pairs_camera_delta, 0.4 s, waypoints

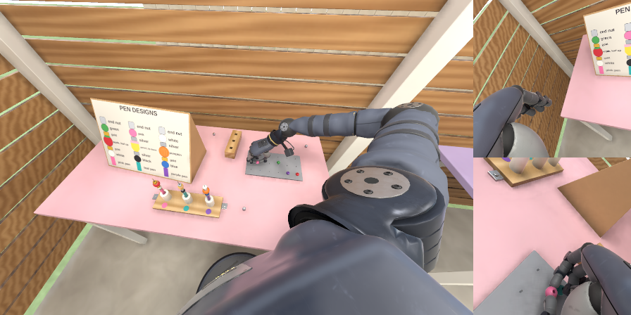R 95 25 742, 0 62 78, -100 6 -5, 4, tips 18 32 106, 19 58 108, 6 44 71, -10 40 63, -21 39 57. L -514 71 177, 0 62 79, 56 65 -51, 96, tips 15 12 123, 21 -106 124, 4 -106 125, -13 -107 122, -28 -104 102. Base. Head -34 52. Camera 625, 0 -62 -79

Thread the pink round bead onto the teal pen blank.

R: position x=-65 y=-1 z=-63 rotation rx=+0.1 ry=-1.4 rz=-1.8 grip=-3 thumb thumb_x=+0 thumb_y=+2 thumb_z=-1 index index_x=+0 index_y=-3 index_z=-1 middle middle_x=+0 middle_y=+0 middle_z=-2 ring ring_x=+0 ring_y=+1 ring_z=-3 little little_x=+0 little_y=+1 little_z=-2 | L: position x=+0 y=+0 z=+0 | base forward=+0 left=+0 turn_left=+0.0
